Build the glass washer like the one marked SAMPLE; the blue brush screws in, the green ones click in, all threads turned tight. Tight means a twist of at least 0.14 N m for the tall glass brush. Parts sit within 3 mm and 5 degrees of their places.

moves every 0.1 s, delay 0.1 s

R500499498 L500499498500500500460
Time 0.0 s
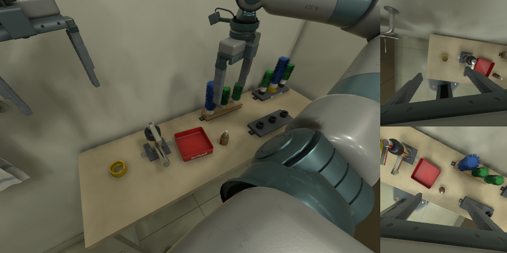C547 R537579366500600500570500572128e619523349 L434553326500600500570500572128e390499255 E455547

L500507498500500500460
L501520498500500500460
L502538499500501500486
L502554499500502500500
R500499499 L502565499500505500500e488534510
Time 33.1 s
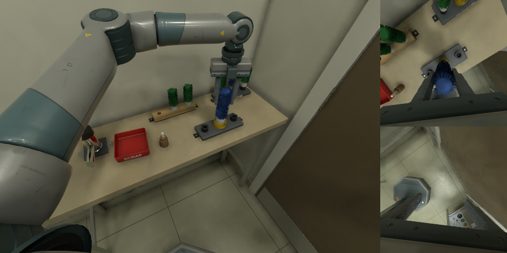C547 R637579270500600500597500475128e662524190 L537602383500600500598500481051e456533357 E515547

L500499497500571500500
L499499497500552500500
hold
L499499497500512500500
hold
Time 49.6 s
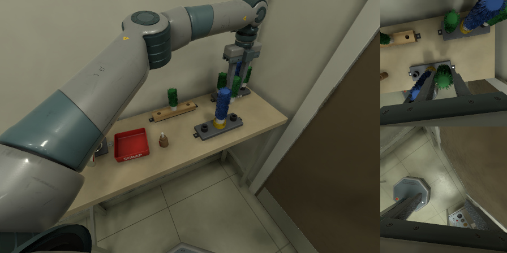C547 R636579270500600500597500475128e662523190 L552599397499600500590501543043e479533352 E515547

L507519479
hold
hold
hold
hold
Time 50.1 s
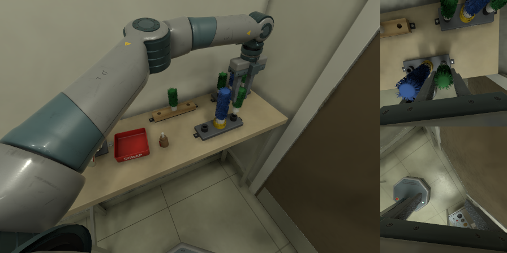C547 R637579270500600500597500475128e662524190 L554604392500600499590500543043e478536353 E515547

hold
L498505500
L498511500
L498517500
L499519500
L499520499
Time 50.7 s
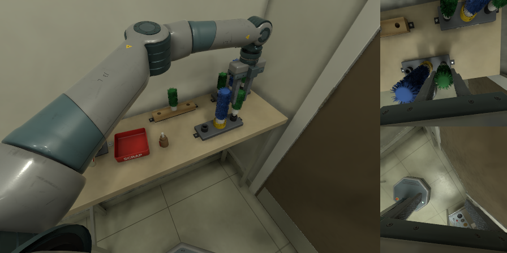C547 R637579270500600500597500475128e662524190 L554608392500600499590500543043e478537353 E515547

L499519499
L499518499
L499515499
L499517499
L499520500
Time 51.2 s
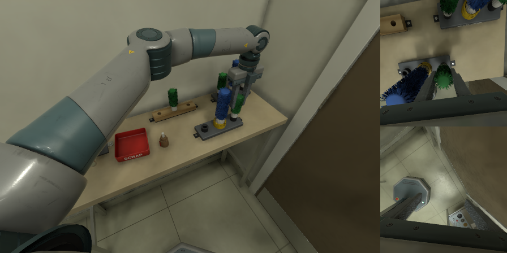C546 R637579271500600500597500475128e662524191 L555613393500600500590500543043e479541355 E515547

hold
hold
hold
L499508500
L499499500
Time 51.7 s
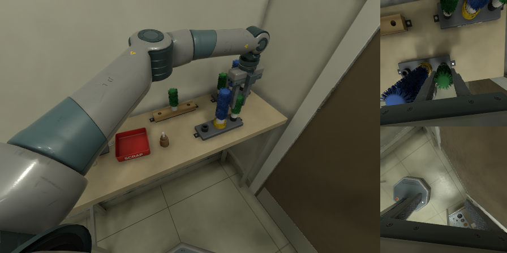C546 R637579271500600500597500475128e663524192 L555613394500600500590500543043e480542355 E515547

L499497500
hold
hold
hold
hold
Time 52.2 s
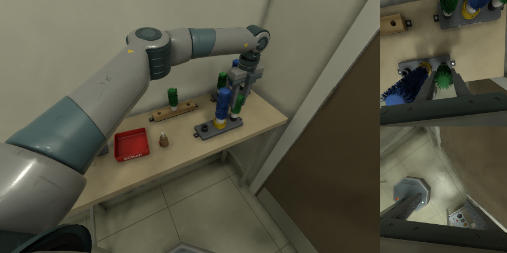C547 R637579271500600500597500475128e662524191 L555613392500600500590500543043e478541354 E515547

hold
L499499499500500500500
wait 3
L499499499500500500510
hold
hold
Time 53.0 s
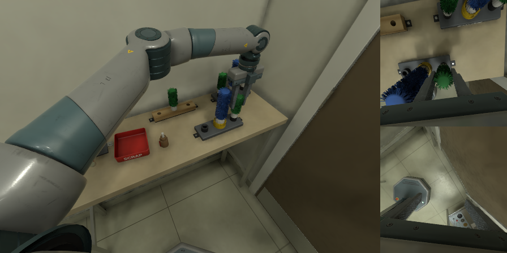C547 R637579270500600500597500475128e662524190 L555613392500600500590500543053e478541354 E515547

hold
L498494499
L498482500500500499500
L498467501
L498453504
L496445511
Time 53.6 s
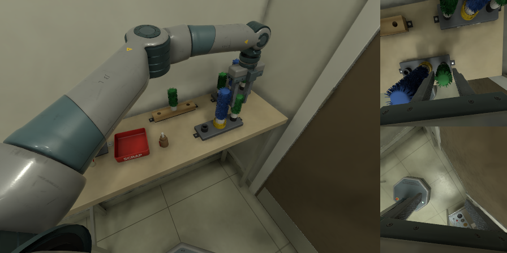C547 R637579270500600500597500475128e662524190 L554607392500600500590500543053e478536353 E515547

L489446522
L479451531
L464462536
L451472534500500500506
L440482528
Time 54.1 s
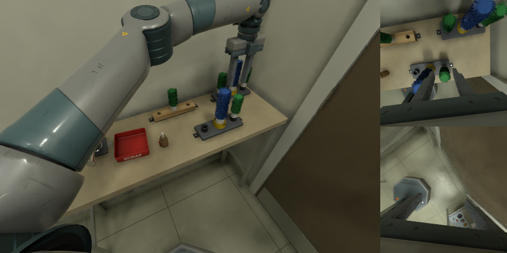C547 R637579270500600500597500475128e662524190 L549589401501600500591500543053e479529352 E515547

L434490520
L431498512
L430505506500499500500
L430511502
L431516499
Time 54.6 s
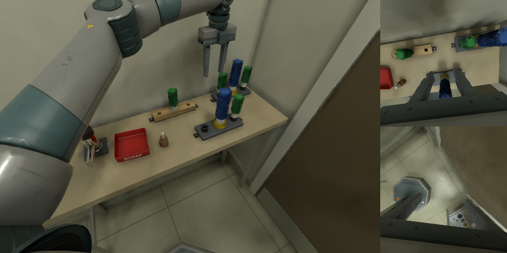C547 R637579270500600500597500475128e662524190 L522585410501600500590499543059e452527356 E515547

L432521499
L433523498e440510498
L434522498
L438519497
L448514497
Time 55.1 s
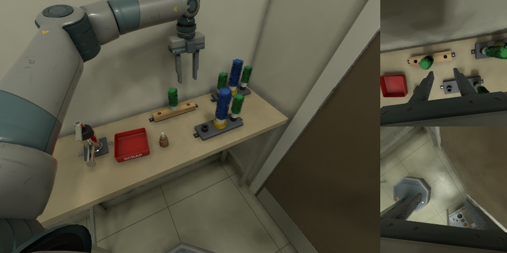C547 R637578270500600500597500475128e662524190 L495594409501600500590499543059e426531355 E515547

L461509497
L477504498
hold
hold
hold
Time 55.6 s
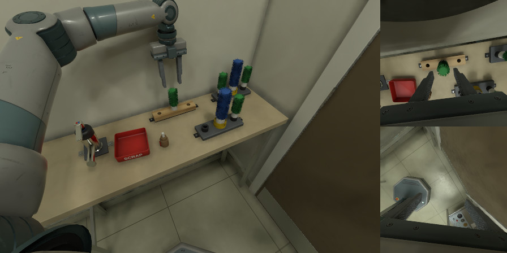C547 R637578270500600500597500475128e662524190 L483597409501600500590499543059e418533353 E515547

L499500499500499500500
hold
hold
L499509498
L499520497500500501500
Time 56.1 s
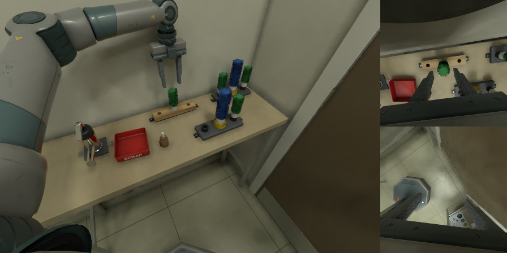C547 R637578270500600500597500475128e662524190 L483597409501600500590500544059e418533353 E515547

L499535497
L499545498
L499544498
L499537499
L499523499
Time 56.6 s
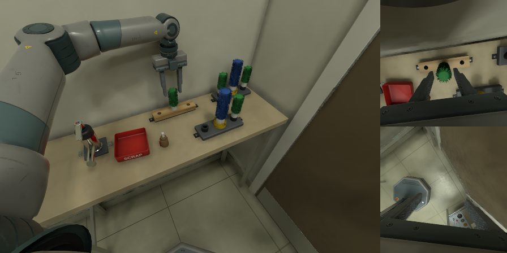C547 R637578270500600500597500475128e662524190 L483610408499600499590501544059e418539354 E515547

hold
hold
L499500499500500499460
L499499499500500499460
L499499499500500500460
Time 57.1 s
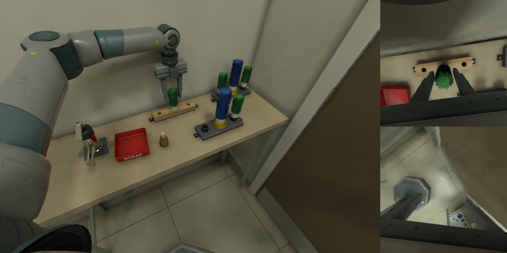C547 R637578270500600500597500475128e662524190 L483616408500600500590500544043e417543354 E515547

L499499499500500500490
L499497499500500500490
L499486499500500500490
L499472499
L503457496
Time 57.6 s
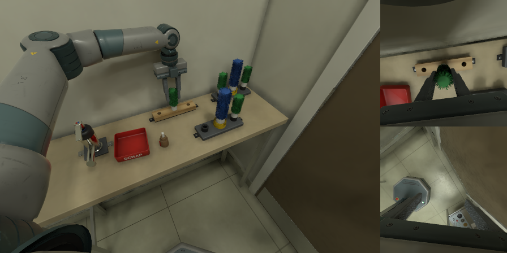C547 R637578270500600500597500475128e662524190 L483615408500600499590500544043e417542354 E515547

L509448491e507471498
L520447481
L532451470
L542463459
L547475452
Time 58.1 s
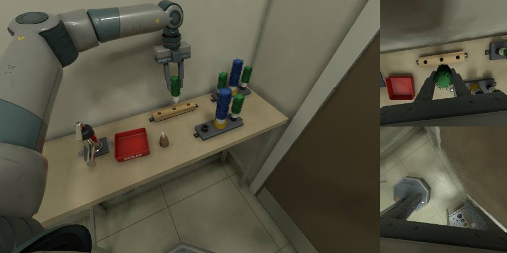C547 R637578270500600500597500475128e662524190 L489597404500600500590500544043e420532353 E515547

L549491448
L549504447
L548518450
L545528455
L537531465e527512506
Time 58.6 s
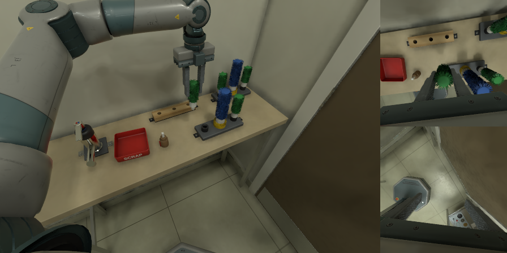C547 R637579271500600500597500475128e662524190 L508593384499600500590501544043e429528355 E515547

L527529475e522512505
L516519486e513509503
Le508506502
L501503497
hold
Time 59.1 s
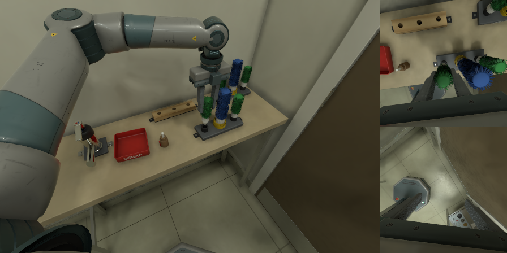C547 R637579270500600500597500475128e662524190 L520604375500600499590501544043e436532357 E515547

hold
hold
L499505500
L499511500
L499517500
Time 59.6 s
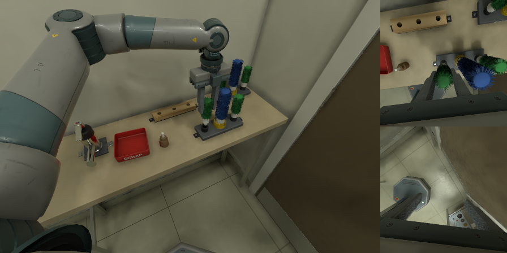C547 R637579270500600500597500475128e662524190 L520605375500600499590501544043e436533357 E515547

L499519500
L499519499
L499519499
L499518499
L499516499
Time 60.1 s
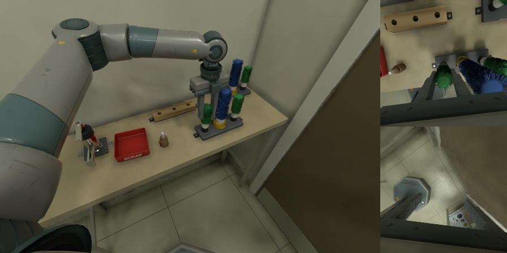C547 R637579270500600500597500475128e662524190 L520612375500600499590501544043e437537357 E515547

L499516500
L499518500
L499519500
hold
L499519500500500500500
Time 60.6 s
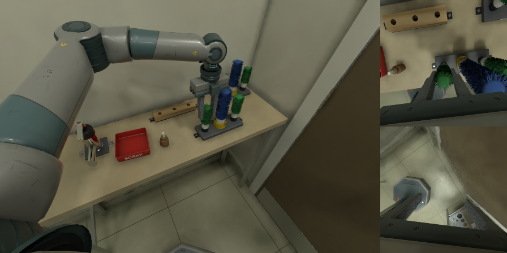C546 R637579271500600500597500475128e663524192 L520613376500600500590500544043e438538359 E515547

hold
hold
L499508499
L499499499
L499497499
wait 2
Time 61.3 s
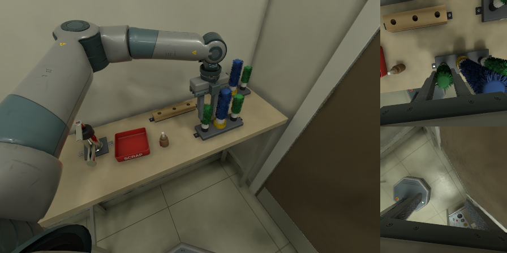C547 R637579271500600500597500475128e662524191 L520612375500600500590500544043e437538358 E515547

hold
hold
hold
L499499499
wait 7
L499499499500500500510
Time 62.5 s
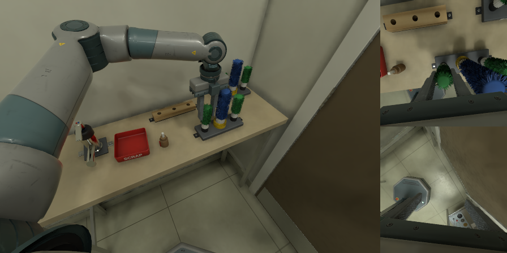C547 R637579270500600500597500475128e662524190 L520613375500600500590500544043e436538357 E515547

hold
hold
hold
L498496500
L499485500
L499470499
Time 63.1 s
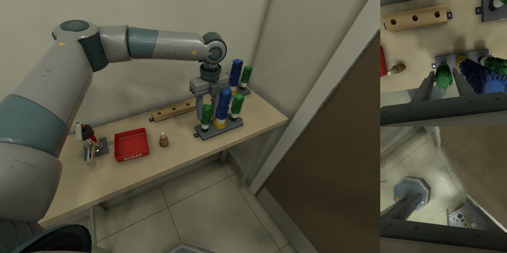C547 R637579270500600500597500475128e662524190 L520613375500600500590500544053e436538358 E515547

L498452496
L496441491
L493436481
L489438471
L486443461e486465489
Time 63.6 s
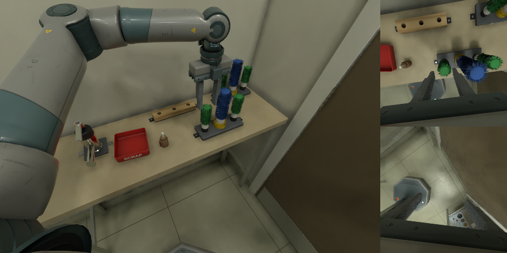C547 R637579270500600500597500475128e662524190 L519595373500600500590500544053e435529356 E515547

L484451456500500500540e486468489
L485461459500500500540e487473490
L487471467499500500540
L491483479499500500518
hold
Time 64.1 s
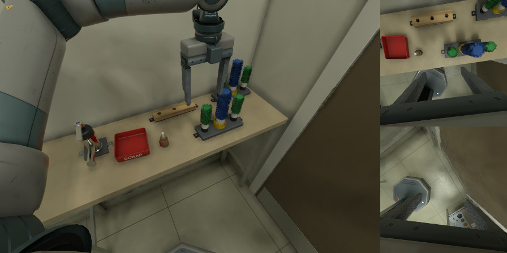C547 R637579271500600500597500475128e662524191 L514575357500600501590499544110e429516351 E515547

hold
hold
hold
hold
hold
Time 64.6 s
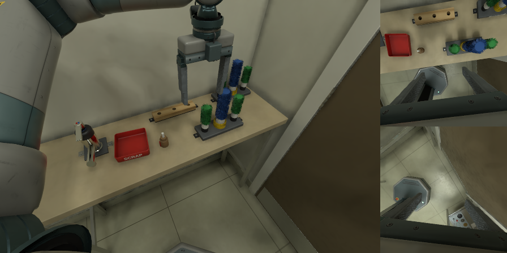C547 R637579271500600500597500475128e662524190 L513574355500600500590500544110e428515351 E515547

hold
hold
hold
hold
hold
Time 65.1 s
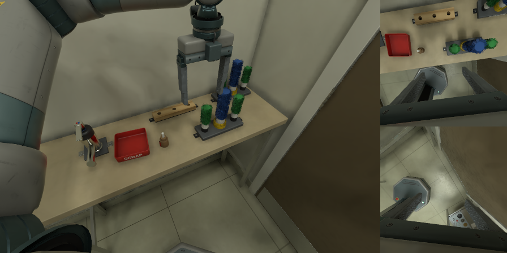C547 R637579271500600500597500475128e662524190 L513574355500600500590500544110e428515351 E515547

done
